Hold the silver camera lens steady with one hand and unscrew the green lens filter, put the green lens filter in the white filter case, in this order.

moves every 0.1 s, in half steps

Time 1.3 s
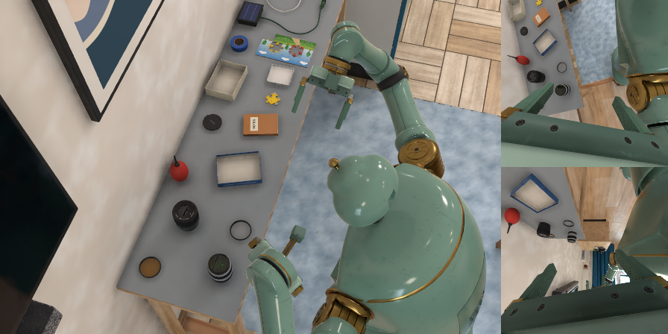C560 R520825474462558428592525472110e585855531 L495810371505590544567530432110e508798291

R506504500 L505502504
B501500502
B504501506
B507502511
B511503517
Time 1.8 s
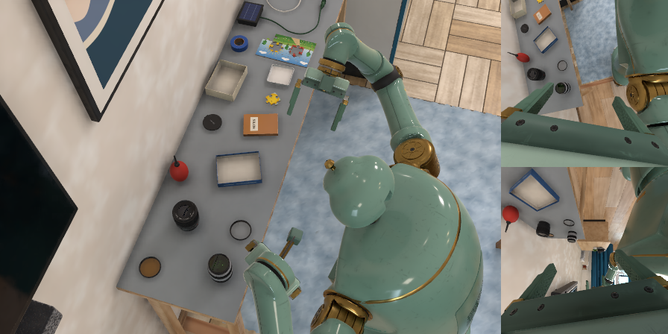C560 R516825473464557426593525474110e581855531 L493809369504589544568530433110e507798290

B514504522
B517505526
B518506529
B520506531
R505502504 B520506531
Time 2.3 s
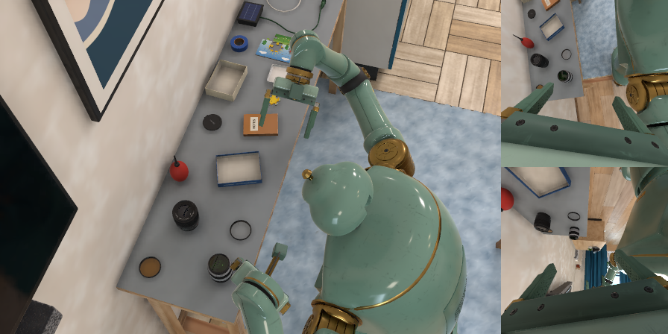C560 R497825465472557423595525484110e557855531 L485809360500589545575530441110e508798283

B520507531
B519506530
B518505528
B516505524
B513504519
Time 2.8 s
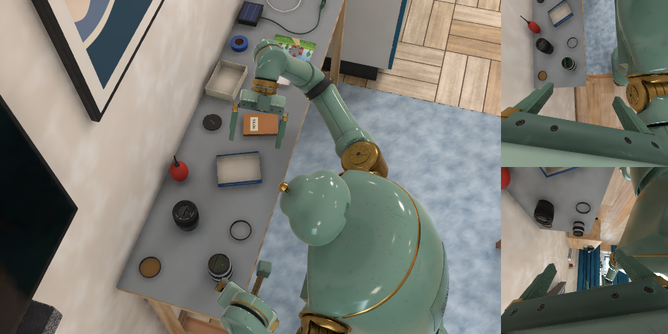C560 R479825457480557421597525493110e531855527 L478809350495589544580530448110e508798276

B509503514
B506502509
hold
hold
hold
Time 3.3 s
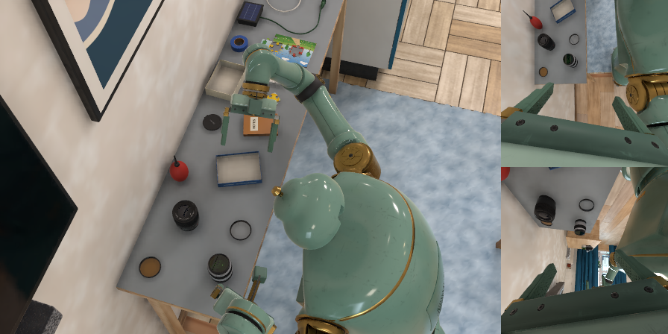C560 R475825454481557420597525495110e524855526 L477809348494589544581530450110e509798274

hold
hold
R498504496499508492500 L496504507503500497500
R491504486502516480497 L488508514507498495500
R480506474502528467500 L477518517511498494500
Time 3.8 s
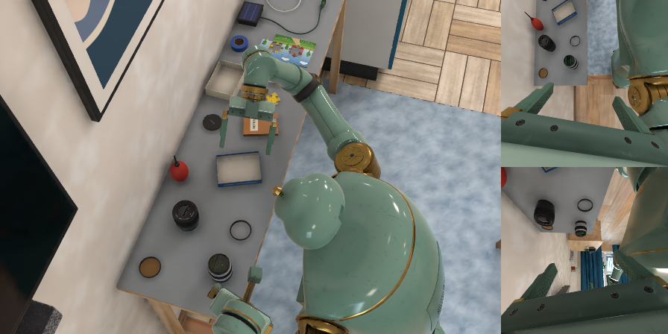C560 R474825452481560422598515487107e522854525 L474811349496588547583529452110e507799274

R475508465501540456500 L469526523515498492500
R474514453499552446497 L465538531521496489500
R475522443498562439495 L465546536523494486500
R478526438499570438500 L465550536525496484500
R483526437499572438497e405466432 L465550536526496483500
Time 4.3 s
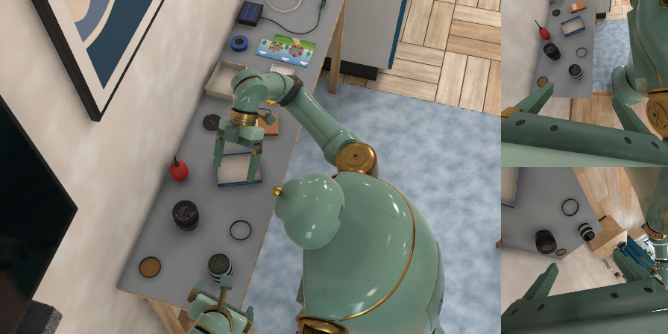C560 R466830437477572435572468439099e509847519 L465822357505578563588526460110e499807271

R488526438498574442500e407470427 L463548536526496483500
R489528440497576446497 L461548535526496483500
R491530441495578448500 L460548534526496480500
R493530441494580449497 L462550534526498480500
R495530442494580455500 L470552535526498480500
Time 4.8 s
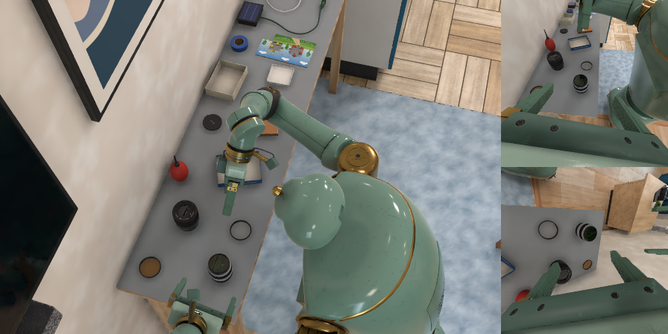C560 R463837420474583450493447415093e493842505 L454835365517559579593518467110e491817269

R495530445494582458500 L475556534527498478500
R497530446493584459500e436480401 L481558534528498477500
R497530446493584462495 L487560533527498476500
R498530445494584468500 L494560534525500477500
R500530449493584472500e460474409 L502560534524502479500
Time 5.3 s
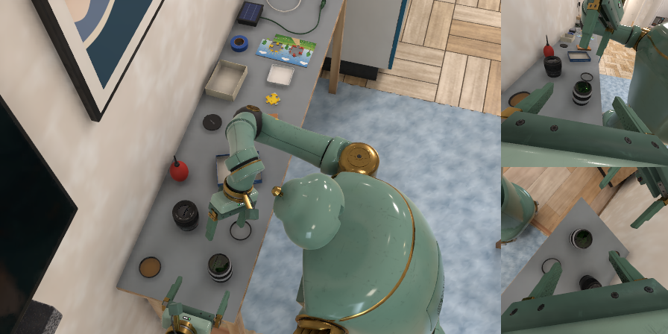C560 R461845405471590468422459453088e481838487 L450851374527533590595504470110e483825270

R500532455491578476500e471472421 L507560528517502483500
R499532462493570481496e477474426 L507556522508500491500
R500528473495558485500e482476436 L508546518503500497500
R500526482495546490500e485486447 L511538515
R498522490495532493500 L509526514
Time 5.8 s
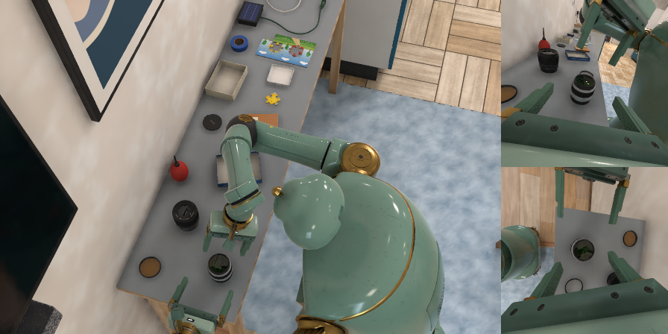C560 R460852397470593480405470502084e477834477 L451862378529526592595499470110e477828273

R500516497497520495500 L506516511
R502510501 L505508507
hold
R504500501499500502500
hold
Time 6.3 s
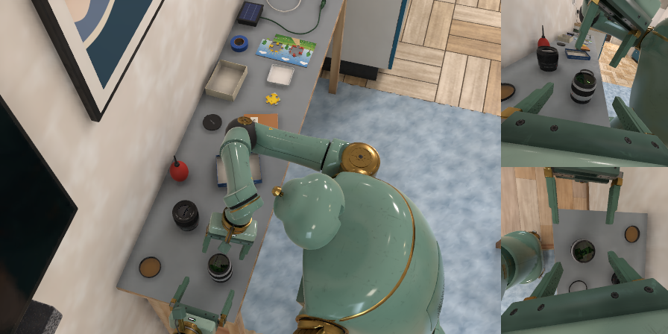C560 R459855396470594481405472511084e477835476 L451864379529526592595500470110e476828273

hold
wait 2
R505500504 L506500505
R506502505 L508500507
R506502502
hold
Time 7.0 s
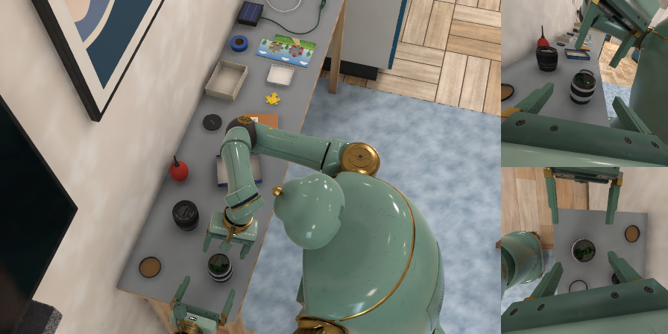C560 R460855396470594481405472511084e477835476 L452864379529526592595500470110e476828274

hold
hold
R500506500502500494496 L507508517
R496510499508500488490 L510516528
R491516495512500481500 L515524540
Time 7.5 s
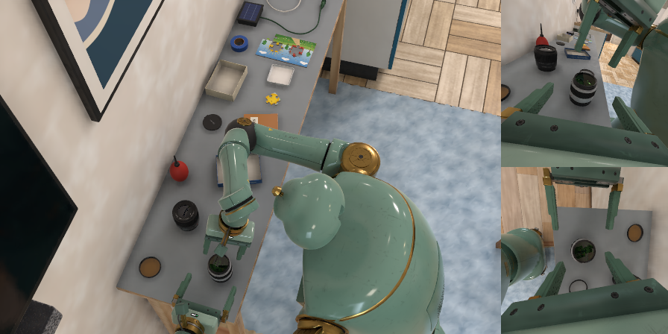C560 R458856396476596485403477510074e477834475 L453867383529526592595499470110e474827275

R490522494513500477494 L519526548502500501487
R490526494514500475500 L522528554
R493526496514500478496 L519528554500498500492
R497524497512500481500 L517522547
R500520500509500484500 L515516537499500502497
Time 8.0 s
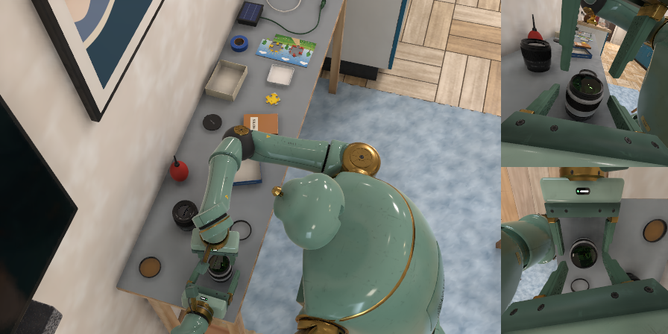C560 R455862394495600497401495509064e475832467 L456873394529526592595500470089e464828284

R503514500506500490500 L510512528
R504510501502500494500 L507506519
R506506502 L506502511
hold
R504500501500498500500
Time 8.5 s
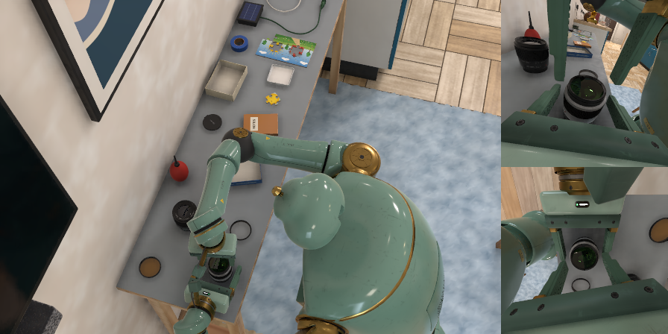C560 R455864394500600500400500509064e475832466 L458874398529526592595500470086e461829287

L502500504500500500460
hold
hold
R506502502
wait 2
R506514502 L505502504502500501500
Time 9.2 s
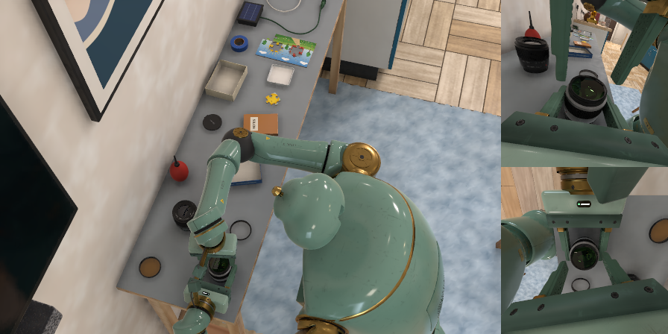C560 R455864394500600500400500508064e475831465 L457874397529526592595500470063e461829287

R507524504500500500497
R505522504
R503514503
R504508501
hold
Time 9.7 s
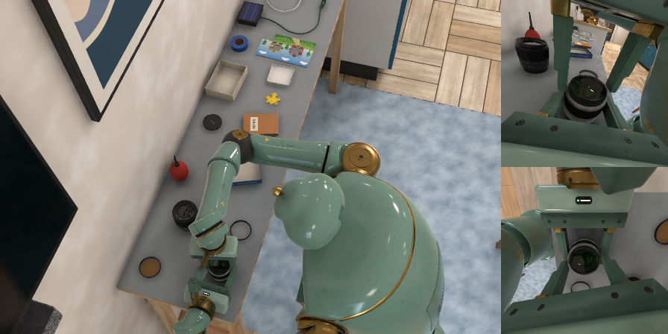C560 R456868394500600500400500508061e475834466 L457874397529526592595500470063e461829287

hold
R503502503500500500492
hold
hold
R504500501500500500492
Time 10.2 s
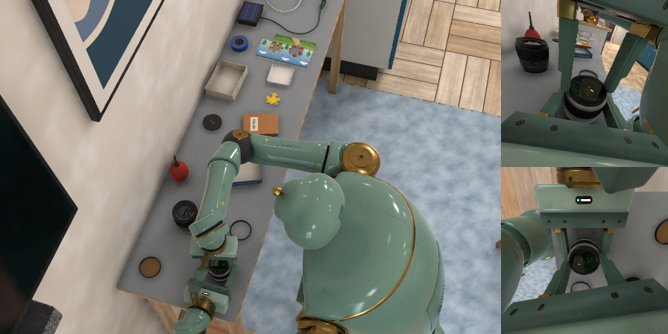C560 R456868394500600500400500508054e475834466 L457874397529526592595500470063e461829287

hold
R504500501498500499492
R504500501498494499500
R504500501500460500500
R504500501500420500500
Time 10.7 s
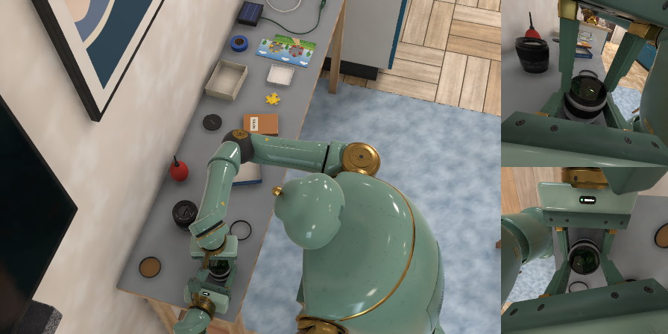C560 R456868394500600500400500496053e475833466 L457874397529526592595500470063e461829287

R504500501498398499500
R504500501498392499500
R505500504500388500500e499476465
R505500504500388500500
R503500503500388500500
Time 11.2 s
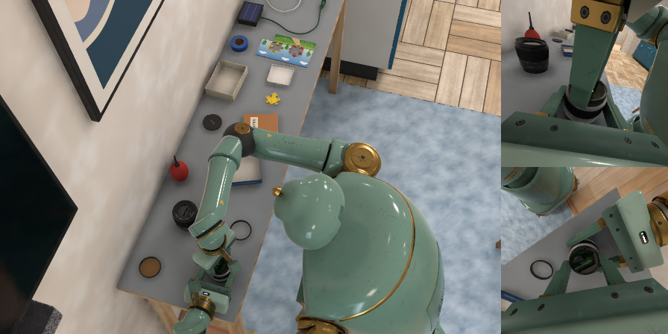C560 R456868394501600500449501414053e476827468 L458874397529526592595500470063e461829287

R504500501500388500500
R504500501499388502500
R505500504499388502500
R505500504497388500500
R503502503498388499500
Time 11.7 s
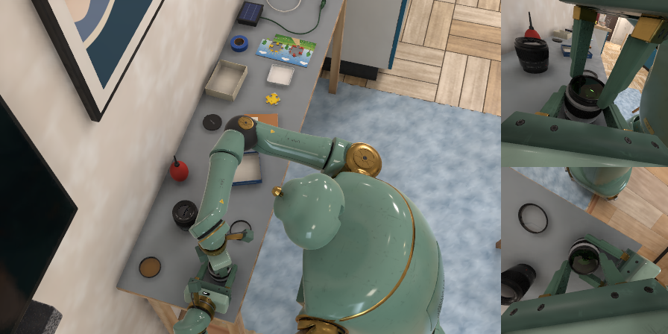C560 R456868394500600500539501408053e478821468 L458874397529526592595500470063e461829287

R503500503500388500500e497488460
R503500503500388500500
R505500504498388499500
R505500504498388499500
R503500503498388499500
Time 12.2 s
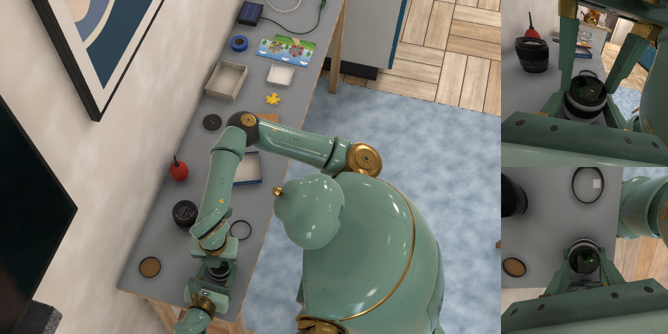C560 R456868394500600500599500488053e480817468 L458874398529526592595500470063e461829287

R503500503500388500500
R503500503500388500500
R503500503500392500500
R503500503500406500500
R503500503500426500515
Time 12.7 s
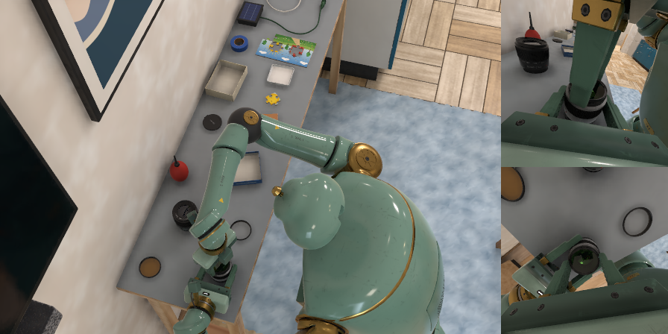C560 R456868394500600500556500583053e481813468 L457874397529526592595500470063e461829287

R503500503500458500513
hold
hold
R506504502500506500500
R506504502500540500500e486514456
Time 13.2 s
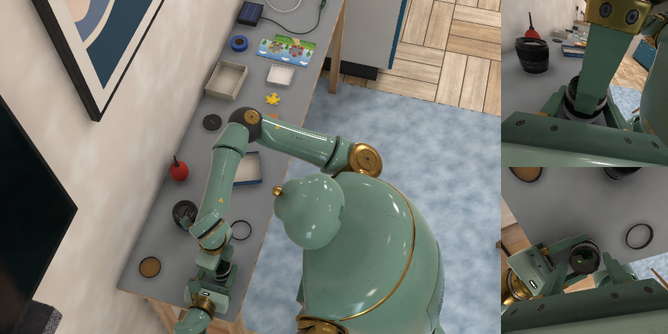C560 R456868394500600500540500591066e481812468 L458874397529526592595500470063e461829287

R503502503500580500500
R503502503500602500500
R506502502500608500500
R506502502500612500500
R503502503500612500500
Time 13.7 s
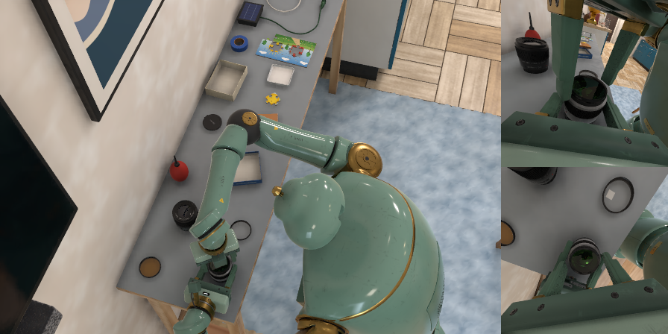C560 R456868394499600500597501525066e480815468 L458874397529526592595500470063e461829287

R503502503500612500500e483524456
R506502502500612500500
R506504502500612500500
R504502501500612500500
R504502501500612500500
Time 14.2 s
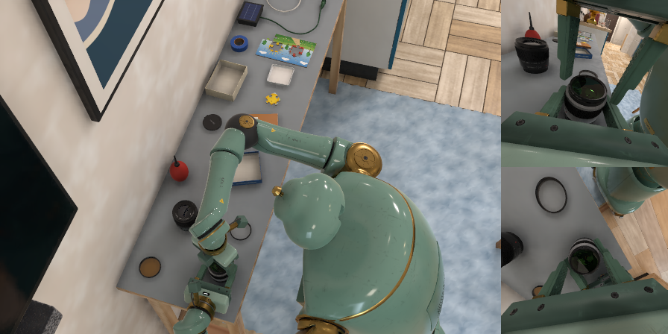C560 R456868394500600500570500429066e478820468 L458874397529526592595500470063e461829287

R505502504500612500500
R503502503500612500500
R504502501500612500500
R504502501500612500500
R505502504500612500500e486526456
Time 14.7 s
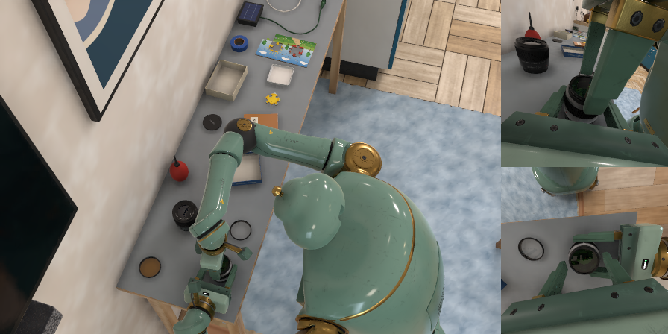C560 R456868394500600500474500404066e477824468 L458874397529526592595500470063e461829287

R505504504501612498500
R504504501501612498500
R504502501500612500500
R504502501500608500500
R504502501500594500500
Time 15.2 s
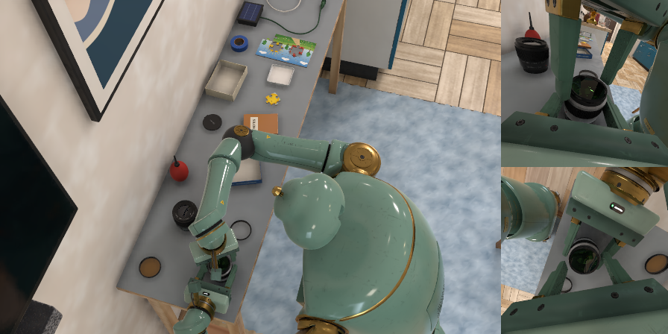C560 R456868394500600500404500474066e475831467 L458874397529526592595500470063e461829287

R504502501500574500500
R506502502500540500500
R506502502500514500500
hold
hold
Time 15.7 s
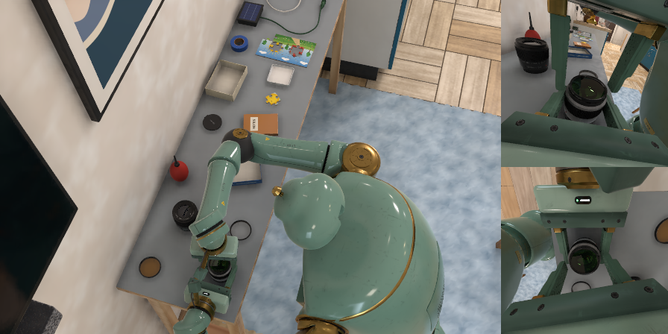C560 R456868394500600500400500509066e475833466 L458874397529526592595500470063e461829287

R503502503498498499492
hold
R504502501500500500492
hold
R504500501500500500492
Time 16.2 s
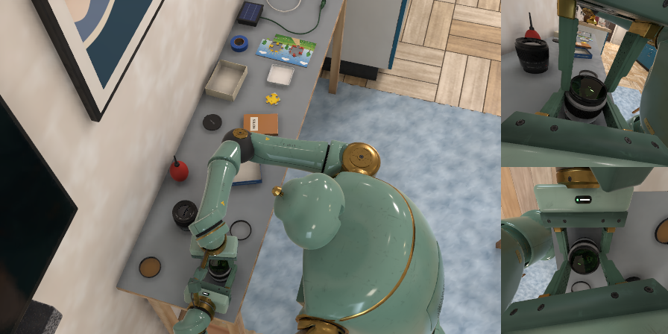C560 R456868394500600500400500509054e475833466 L457874397529525592595500470063e461829287

hold
R504500501500492500492
R504500501500458500500
R504502501500422500500
R504502501498400499500e498480463
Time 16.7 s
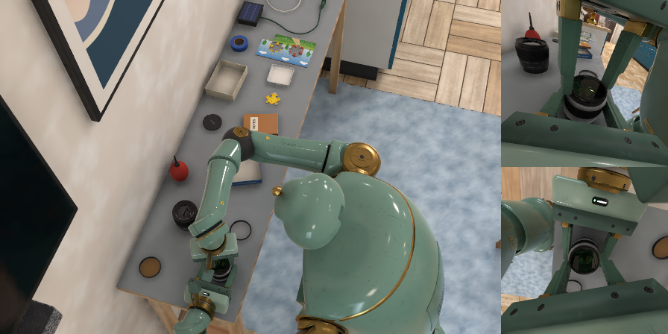C560 R456868394500600500402501479053e475831467 L458874397529526592595500470063e461829287

R504502501498390499500
R504502501499388502500
R504500501499388502500
R504502501500388500500
R504502501498388499500
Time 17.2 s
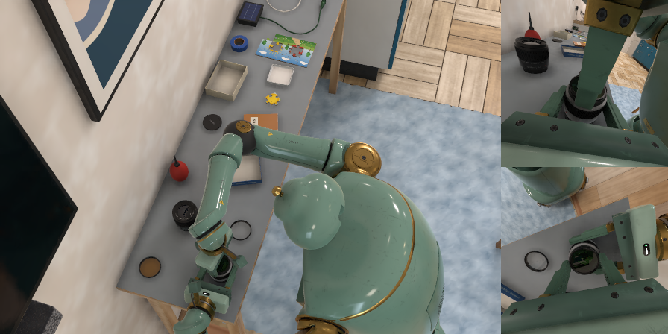C560 R456868394500600501458501409053e477825467 L458874397529526592595500470063e461829287

R504502501497388500500
R504502501497388500500
R504502501497388500500e498488463
R504502501497388500500
R505502504498388499500
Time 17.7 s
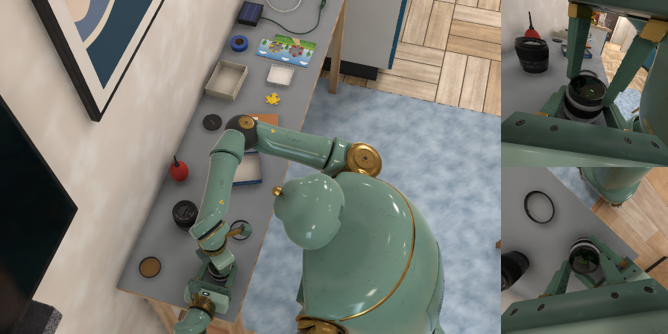C560 R456868394500600501557501418053e479819468 L458874397529526592595500470063e461829287

R505502504498388499500
R505502504498388499500
R503502503498388499500
R503502503500388497500
R503502503501388498500
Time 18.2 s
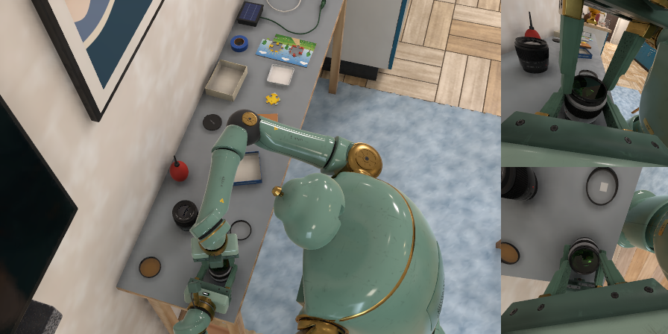C560 R456868394499600500598501519053e480815468 L458874397529526592595500470063e461829287

R503502503500388500500e494496458
R503502503500392500500
R503502503501406498500
R503502503501426498515
R503502503500458500513
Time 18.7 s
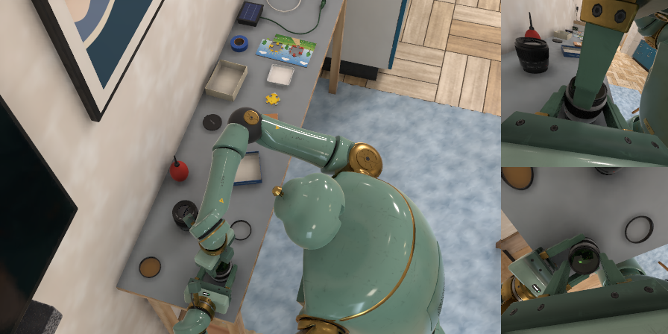C560 R456868394500600500546500589068e481813468 L458874397529525592595500470063e461829287

R503502503500486500500
hold
R505502504500508500500
R505502504500542500500
R504502501500578500500
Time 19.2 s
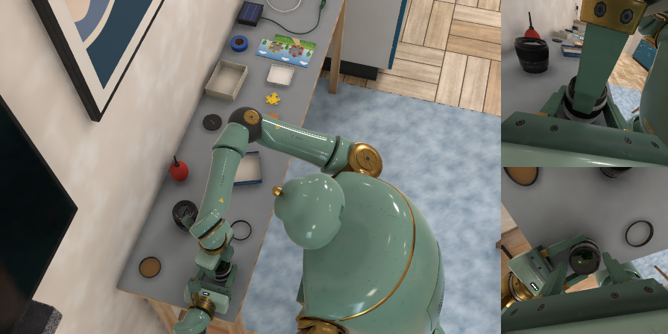C560 R456868394499600500545500589066e481813468 L458874397529526592595500470063e461829287

R504502501500600500500
R505502504500610500500e485520460
R505502504500612500500
R503502503500612500500
R504502501500612500500
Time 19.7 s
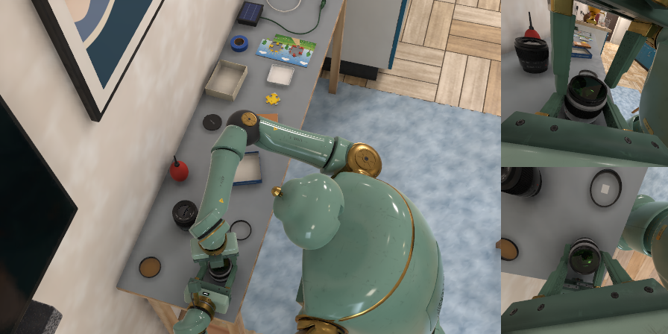C560 R456868394500600500600500504066e480816468 L458874397529526592595500470063e461829287

R504504501500612500500
R505502504500612500500
R505502504500612500500e486520458
R503502503500612500500
R504502501500612500500
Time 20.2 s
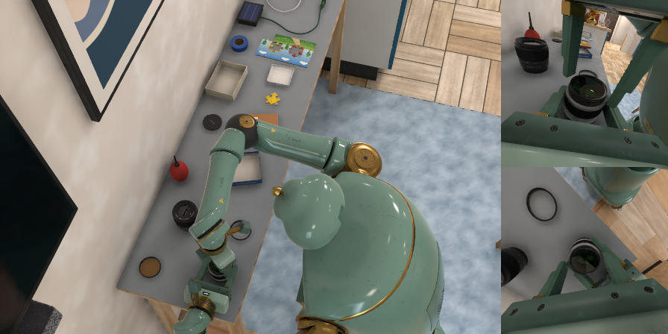C560 R456868394500600500554500416066e478820468 L458874397529526592595500470063e461829287

R504502501500612500500
R506502502500612500500
R506504502500612500500e486524456
R503504503500612500500
R503502503500612500500
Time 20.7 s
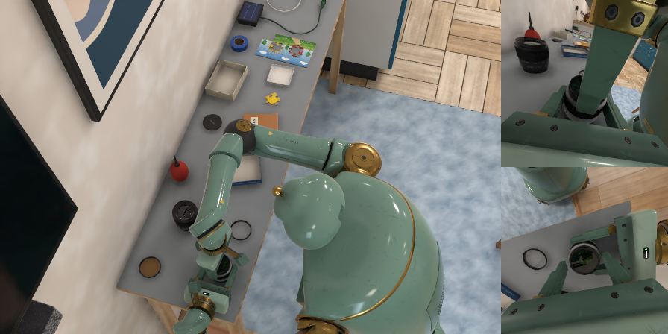C560 R456868394500600500464500407066e477826468 L458874397529526592595500470063e461829287

R504502501500612500500
R506502502501612498500
R504502501501608498500
R504502501500594500500e490520457
R504502501500574500500
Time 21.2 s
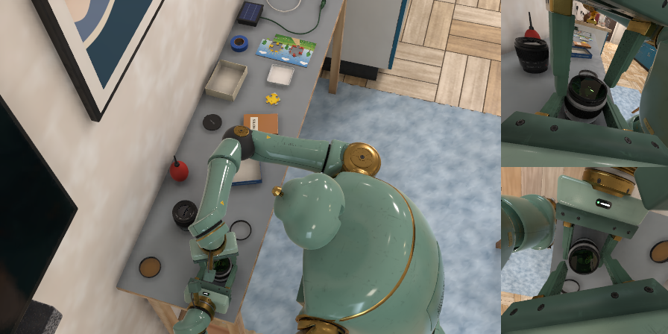C560 R456868394500600500401500490066e475831466 L458874397529526592595500470063e461829287

R506502502500542500500
hold
R503502503
hold
R503502503498498499492
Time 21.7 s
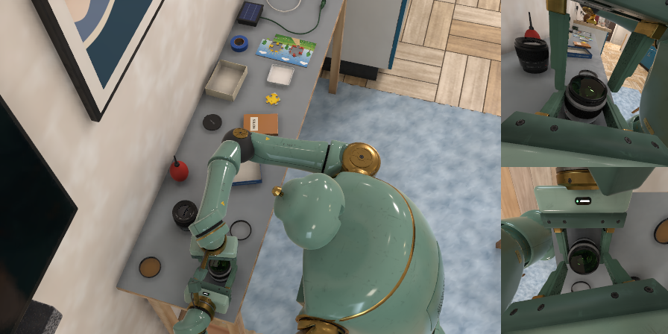C560 R456868394500600500400500509066e475833466 L458874397529526592595500470063e461829287

hold
R504502501500500500500
R504502501500500500492
hold
R503502503500500500492
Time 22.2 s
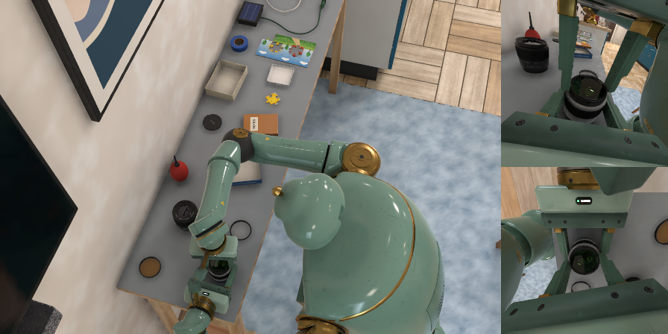C560 R456868394500600500400500508053e475833466 L458874397529526592595500470063e461829287

hold
R503502503500500500492
R503502503500494500500
R503502503500460500500
R505502504500420500500
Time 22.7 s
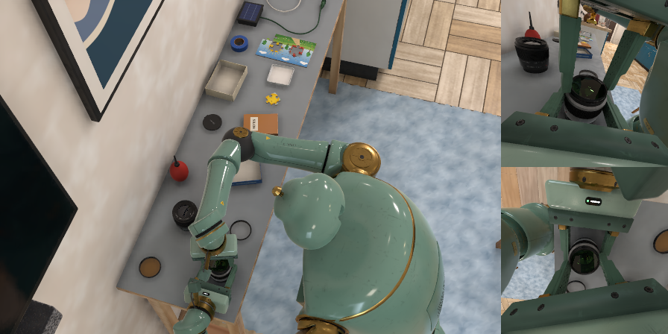C560 R456868394501600500401501488053e475832466 L458874397529526592595500470063e461829287

R505502504500398500500
R505502504500390500500
R503502503500388500500e499478465
R503502503500388500500
R503502503500386500500
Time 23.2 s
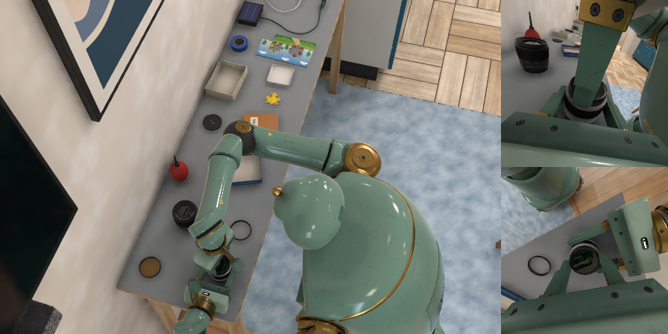C560 R456868394501600501458501409053e477826467 L458874397529526592595500470063e461829287

R503502503499388502500
R503502503499388502500
R503502503499388502500
R503502503498388499500
R503502503498388499500
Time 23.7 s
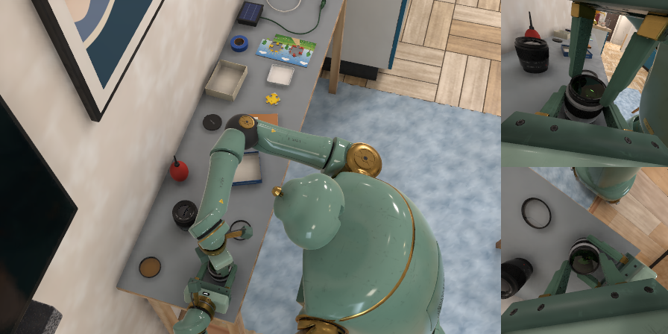C560 R456868394500600501557501418053e479819468 L458874397529526592595500470063e461829287

R504502501497388500500
R504502501497388500500e496494462
R504502501498388499500
R504502501498388499500
R504502501498388499500
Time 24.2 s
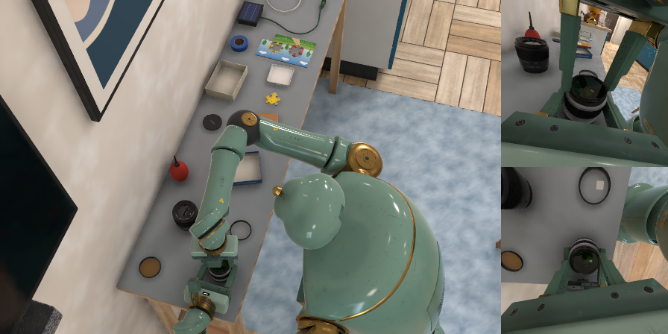C560 R456868394500600500600500508053e480816468 L458874397529526592595500470063e461829287

R504502501500388500500
R504502501500388500500
R504502501498390499500
R504502501498404499500
R504502501500426500500
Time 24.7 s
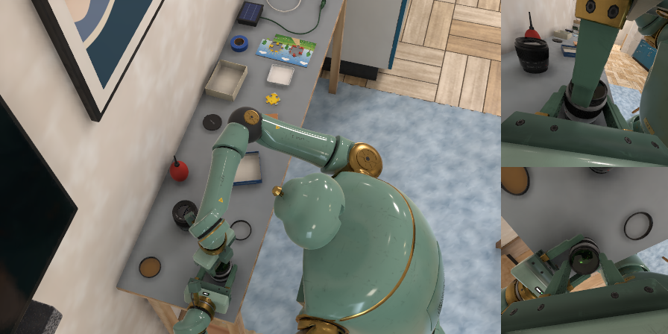C560 R456868394500600500556500583053e481812468 L458874397529526592595500470063e461829287

R505500504500458500500
R505498504
R503498503500498500500
hold
hold
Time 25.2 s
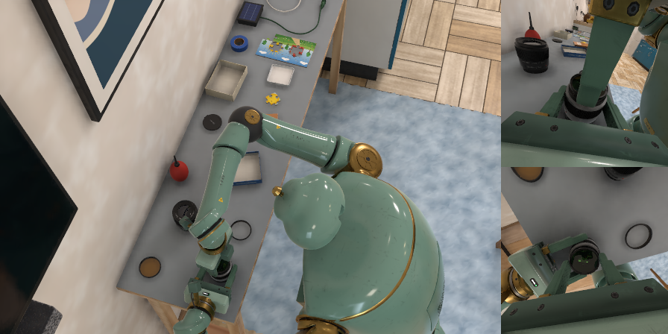C560 R456867394500600500540500592053e482811468 L458874397529526592595500470063e461829287

hold
hold
Re485518457
Re476540460
Re472556462
Re470564455
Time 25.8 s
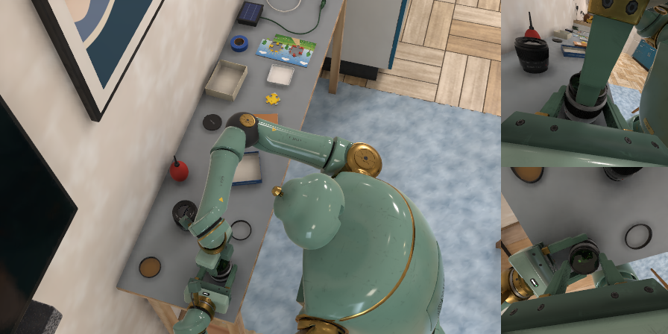C560 R456867394500600500540501592053e479818469 L458874397529526592595500470063e461829287

Re473566452
Re477562450
Re482554447
R506502502e485548447
R506496508e492524458
